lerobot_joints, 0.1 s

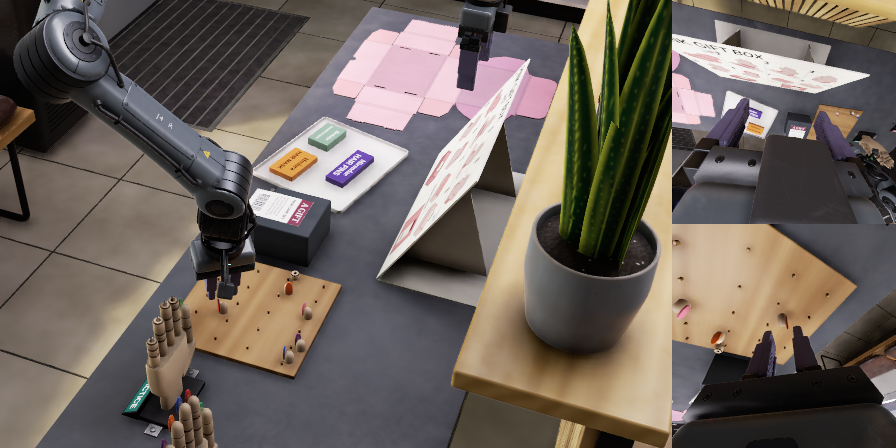R joints 38 68 -87 91 -50 -3 -23, 267 -405 71, -17 21 -96, -78 -62 0, 27. L joints 44 -20 -25 66 10 -114 22, 575 -54 377, 0 0 -100, 0 -100 0, 94. Torso joints 630. Base. Camera 821 -1441 1163, -25 73 -63, 94 35 3
{"right_j1.pos": 38.0, "right_j2.pos": 68.2, "right_j3.pos": -86.9, "right_j4.pos": 90.8, "right_j5.pos": -49.9, "right_j6.pos": -3.0, "right_j7.pos": -22.8, "right_grip.pos": 29, "left_j1.pos": 44.3, "left_j2.pos": -19.9, "left_j3.pos": -24.7, "left_j4.pos": 66.2, "left_j5.pos": 10.0, "left_j6.pos": -114.2, "left_j7.pos": 22.0, "left_grip.pos": 100, "t1.pos": 629.6, "forward.pos": 0.0, "left.pos": 0.0, "turn_left.pos": 0.0}

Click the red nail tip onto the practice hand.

{"right_j1.pos": 36.1, "right_j2.pos": 70.0, "right_j3.pos": -87.5, "right_j4.pos": 97.8, "right_j5.pos": -44.6, "right_j6.pos": -15.0, "right_j7.pos": -20.1, "right_grip.pos": 29, "left_j1.pos": 44.3, "left_j2.pos": -19.9, "left_j3.pos": -24.8, "left_j4.pos": 66.3, "left_j5.pos": 10.0, "left_j6.pos": -114.2, "left_j7.pos": 22.0, "left_grip.pos": 100, "t1.pos": 629.6, "forward.pos": 0.0, "left.pos": 0.0, "turn_left.pos": 0.0}
